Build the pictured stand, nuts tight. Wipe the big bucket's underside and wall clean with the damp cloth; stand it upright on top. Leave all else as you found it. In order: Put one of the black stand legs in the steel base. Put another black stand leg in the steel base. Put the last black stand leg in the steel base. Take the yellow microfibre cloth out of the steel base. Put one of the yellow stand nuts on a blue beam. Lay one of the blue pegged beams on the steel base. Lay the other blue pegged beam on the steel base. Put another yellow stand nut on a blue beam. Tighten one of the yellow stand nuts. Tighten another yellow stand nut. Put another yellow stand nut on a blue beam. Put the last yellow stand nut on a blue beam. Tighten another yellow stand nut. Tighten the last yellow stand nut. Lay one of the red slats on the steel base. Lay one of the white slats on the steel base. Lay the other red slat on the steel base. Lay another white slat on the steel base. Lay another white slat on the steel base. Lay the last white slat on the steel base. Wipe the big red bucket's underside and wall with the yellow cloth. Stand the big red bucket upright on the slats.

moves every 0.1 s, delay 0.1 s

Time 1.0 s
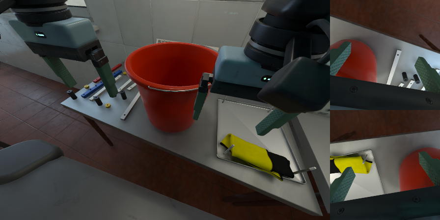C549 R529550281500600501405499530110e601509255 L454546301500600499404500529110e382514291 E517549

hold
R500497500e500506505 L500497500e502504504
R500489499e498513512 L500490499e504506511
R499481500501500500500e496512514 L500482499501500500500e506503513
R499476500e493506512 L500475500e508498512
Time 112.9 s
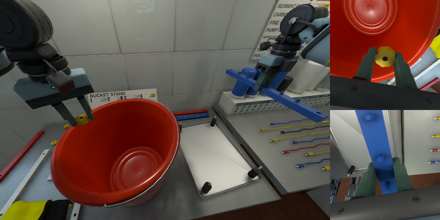C540 R596560349499600500596501526028e614529278 L441560303500600500420500440031e375526269 E500540

hold
hold
R500516499
R501534498
R502545498
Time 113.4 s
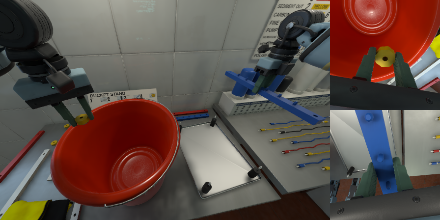C540 R596563349499600501596500526028e615530278 L441560303500600500420500440031e375526269 E500540

R501546498
R501547497500501500500
R501547497
R501548497
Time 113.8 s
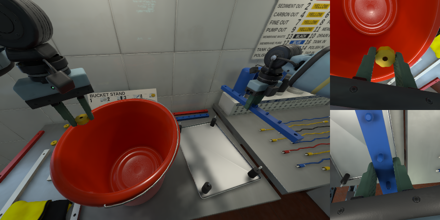C540 R596583349500600500597500526028e620539276 L441560303500600500420500440031e375526269 E500540

R501548498
R501548497e503516499
R501547497500501500500e502515499
R501546497e500517501
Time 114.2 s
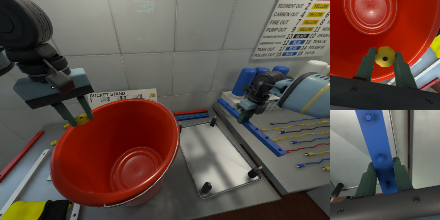C540 R597607347500600500597500525028e622548275 L441560303500600500420500440031e375526269 E500540

R501545497e499517501
R500538498
R500530499
R501515500
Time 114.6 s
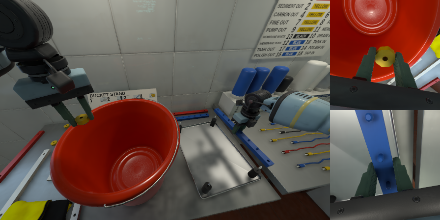C540 R597626346500600500597500525028e622555275 L441560303500600500420500440031e375526269 E500540

R501504499
hold
hold
R499506500499501500500
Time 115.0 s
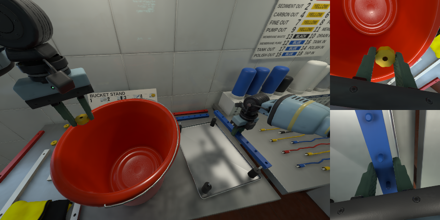C540 R597629346500600501597500525028e622557275 L441560303500600500420500440031e375526269 E500540

R499512499
R500514499
R500512500
R500507500
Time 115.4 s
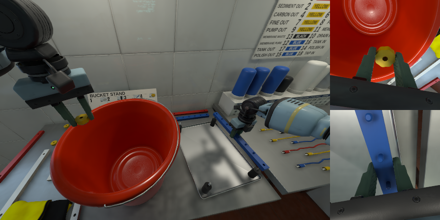C540 R597634346500600500597500524028e621559276 L441560303500600500420500440031e375526269 E500540

R500502500
hold
hold
R500509500
R500518500
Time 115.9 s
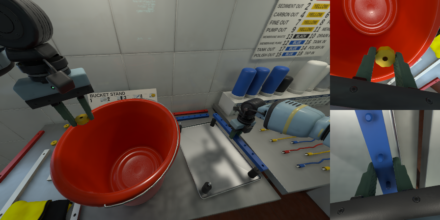C540 R597635346500600500597500524028e621560276 L441560303500600500420500440031e375526269 E500540

R500517499
R500511500500500500514
R500505500
hold
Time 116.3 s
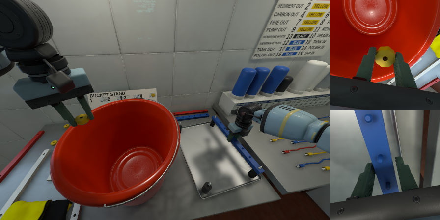C540 R597642346500600500597500524042e619563277 L441560303500600500420500440031e375526269 E500540

hold
R500498500
R500486501500497500500
R499475502500492500508
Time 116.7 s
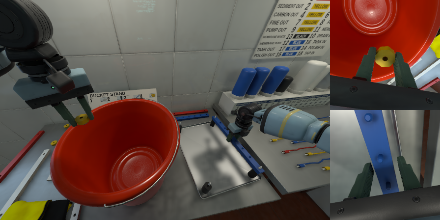C540 R597642346500600500597500524042e619563276 L441560303500600500420500440031e375526269 E500540

R498478504500487500500
R497487505500484500500
R497491505500482500500
R498492505500481500500
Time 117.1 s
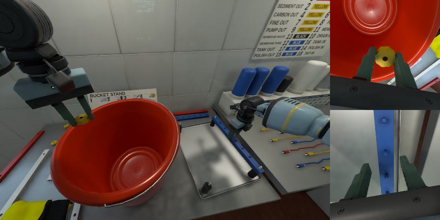C540 R596633348500600500590500544050e620560277 L441560303500600500420500440031e375526269 E500540

R498492505500482501500
R497491505500482501500
R497491505500481500500
R497492505500481500500
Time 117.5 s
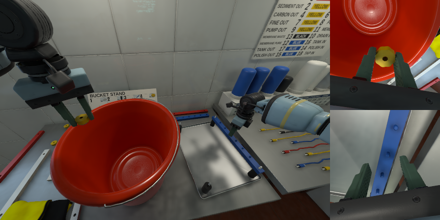C540 R595630350499600500576501565050e619559278 L441560303500600500420500440031e375526269 E500540

R497492505500482500500e496494505
R497492505500482500500
R497491505500482500500
R497491505500482500500
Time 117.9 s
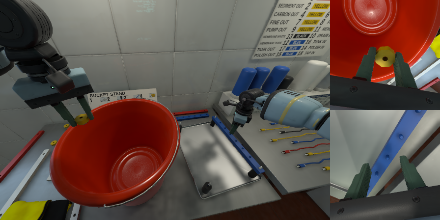C540 R594626352500600500554500584050e617556280 L441560303500600500420500440031e375526269 E500540

R497492505500482500500
R498492504500482500500
R498493504500483500500
R498494504500486500500
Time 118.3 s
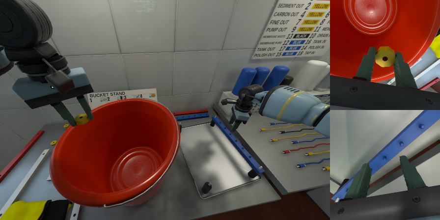C540 R593622354500600500526500597050e615555281 L441560303500600500420500440031e375526269 E500540

R498496502500492500500
hold
R500500500
hold
hold
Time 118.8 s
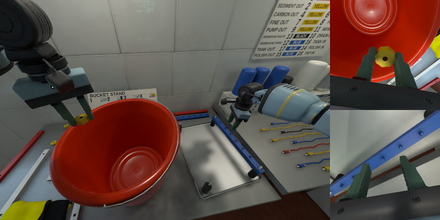C540 R592620355500600500516500599050e614555282 L441560303500600500420500440031e375526269 E500540

hold
B503499504
B510497517
B521494534
R500502503 B530492549
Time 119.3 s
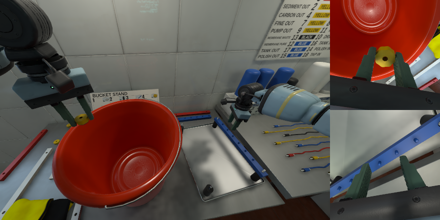C540 R592620355500600500516500599050e615555280 L441560303500600500420500440031e375526271 E500540

B537491559
B540490564
B539490564
B534492556
